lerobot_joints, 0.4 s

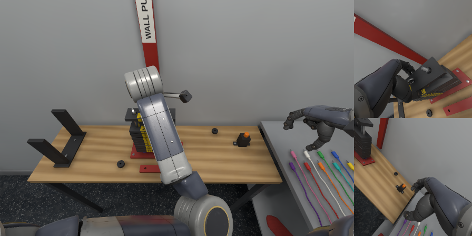R joints 95 73 -58 116 87 -89 0, 375 -366 1051, 0 1 -100, 96 26 0, 63, tips 15 7 124, 24 86 125, 7 86 125, -10 40 66, -21 39 60. L joints -68 68 59 105 -66 -86 -26, 496 94 1024, 0 19 -98, -100 -1 0, 49, tips 16 -15 125, 24 -78 126, 7 -78 126, -10 -43 56, -22 -42 51. Torso joints 561. Base. Head 0 48. Camera 113 -2 1421, 67 0 -74, 0 -100 0
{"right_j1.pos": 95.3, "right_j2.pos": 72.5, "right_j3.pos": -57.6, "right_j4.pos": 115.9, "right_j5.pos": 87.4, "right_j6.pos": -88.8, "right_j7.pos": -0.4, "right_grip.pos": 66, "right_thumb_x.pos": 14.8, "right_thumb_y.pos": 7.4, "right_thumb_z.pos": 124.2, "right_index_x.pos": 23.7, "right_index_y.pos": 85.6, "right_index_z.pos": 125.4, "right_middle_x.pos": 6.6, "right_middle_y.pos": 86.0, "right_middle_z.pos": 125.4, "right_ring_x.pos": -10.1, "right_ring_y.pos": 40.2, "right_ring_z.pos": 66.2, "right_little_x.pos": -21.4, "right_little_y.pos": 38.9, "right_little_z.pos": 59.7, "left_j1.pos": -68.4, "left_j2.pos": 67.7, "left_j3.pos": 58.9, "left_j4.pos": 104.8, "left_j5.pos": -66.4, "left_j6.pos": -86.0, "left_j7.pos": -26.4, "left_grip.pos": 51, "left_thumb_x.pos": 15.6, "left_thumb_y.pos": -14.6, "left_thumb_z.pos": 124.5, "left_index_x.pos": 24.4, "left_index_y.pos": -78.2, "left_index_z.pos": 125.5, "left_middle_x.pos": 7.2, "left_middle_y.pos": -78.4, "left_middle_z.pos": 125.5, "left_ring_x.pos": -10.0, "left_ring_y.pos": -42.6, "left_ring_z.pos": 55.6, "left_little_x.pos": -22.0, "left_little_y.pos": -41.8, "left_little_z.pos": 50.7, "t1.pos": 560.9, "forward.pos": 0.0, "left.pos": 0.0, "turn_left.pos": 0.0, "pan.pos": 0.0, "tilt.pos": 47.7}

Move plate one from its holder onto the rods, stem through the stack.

{"right_j1.pos": 95.4, "right_j2.pos": 72.4, "right_j3.pos": -57.7, "right_j4.pos": 116.0, "right_j5.pos": 87.3, "right_j6.pos": -88.8, "right_j7.pos": -0.5, "right_grip.pos": 66, "right_thumb_x.pos": 14.8, "right_thumb_y.pos": 6.9, "right_thumb_z.pos": 124.3, "right_index_x.pos": 23.7, "right_index_y.pos": 85.7, "right_index_z.pos": 125.9, "right_middle_x.pos": 6.6, "right_middle_y.pos": 85.9, "right_middle_z.pos": 125.4, "right_ring_x.pos": -10.2, "right_ring_y.pos": 39.9, "right_ring_z.pos": 65.8, "right_little_x.pos": -20.7, "right_little_y.pos": 39.4, "right_little_z.pos": 59.9, "left_j1.pos": -71.3, "left_j2.pos": 60.8, "left_j3.pos": 64.4, "left_j4.pos": 105.7, "left_j5.pos": -61.0, "left_j6.pos": -81.3, "left_j7.pos": -23.5, "left_grip.pos": 35, "left_thumb_x.pos": 18.8, "left_thumb_y.pos": -53.8, "left_thumb_z.pos": 112.5, "left_index_x.pos": 21.7, "left_index_y.pos": -57.9, "left_index_z.pos": 121.3, "left_middle_x.pos": 6.1, "left_middle_y.pos": -58.7, "left_middle_z.pos": 118.8, "left_ring_x.pos": -10.5, "left_ring_y.pos": -42.1, "left_ring_z.pos": 55.7, "left_little_x.pos": -21.6, "left_little_y.pos": -41.8, "left_little_z.pos": 50.7, "t1.pos": 561.9, "forward.pos": 0.0, "left.pos": -0.1, "turn_left.pos": 0.0, "pan.pos": 0.1, "tilt.pos": 47.7}
